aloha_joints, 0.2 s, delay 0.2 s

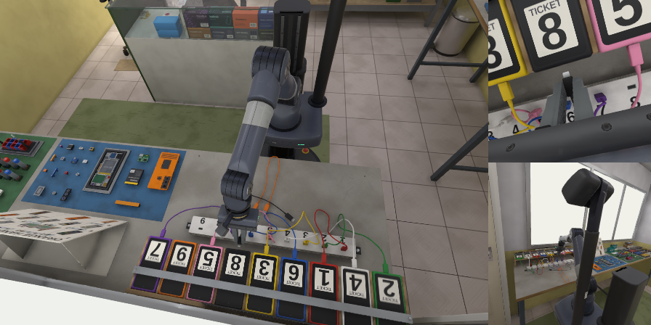R joints 11 43 63 4 55 -11, 669 -100 111, 34 0 -94, -3 -100 -1, 12. Torso joints 463. Base. Camera 890 9 908, -52 -14 -84, -14 99 -8
[0.186, 0.758, 1.095, 0.075, 0.952, -0.187, 0.11, 0.463, 0.000, 0.000, 0.000]

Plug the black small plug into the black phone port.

[0.183, 0.775, 1.061, 0.073, 0.969, -0.182, 0.00, 0.463, 0.000, 0.000, 0.000]
